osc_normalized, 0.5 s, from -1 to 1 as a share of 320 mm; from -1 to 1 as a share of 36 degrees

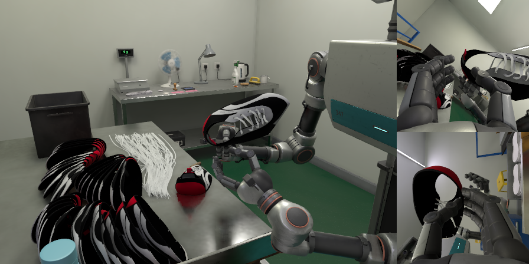R 467 -146 283, 32 93 20, 3 20 -98, 0, tips 0 -9 144, 23 5 146, 0 7 146, -23 4 146. L 501 -29 291, 43 -80 41, -79 -11 61, 32, tips 0 26 145, 23 -24 147, 0 -24 147, -23 -24 147. Base. Camera 725 672 611, -19 -93 -32, -98 21 -1

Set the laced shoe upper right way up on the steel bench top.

[0.000, 0.000, 0.000, 0.000, 0.000, 0.000, 1.00, 0.000, 0.000, 0.000, 0.000, 0.000, 0.000, 0.000, 0.000, 0.000, 0.000, 0.000, 0.000, 0.066, -0.142, 0.068, 0.010, -0.021, -0.010, 0.49, 0.000, 0.000, 0.000, 0.000, 0.000, 0.000, 0.000, 0.000, 0.000, 0.000, 0.000, 0.000, 0.000, 0.000, 0.000]
